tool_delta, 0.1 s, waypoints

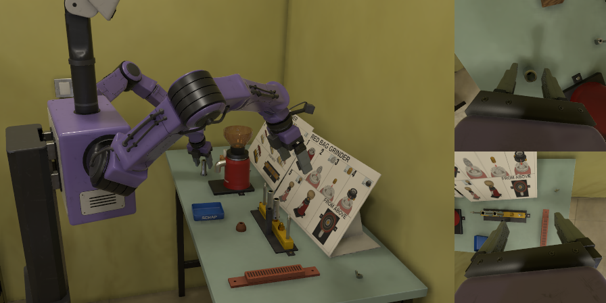R 198 481 1171, 39 90 20, 45 0 -89, 94. L -91 763 1815, 17 91 39, 92 0 -40, 50. Base. Camera 814, 1 36 93, 100 -1 0

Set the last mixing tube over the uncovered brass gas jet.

R500501500501500500500 L500500499500501501450 B499500500
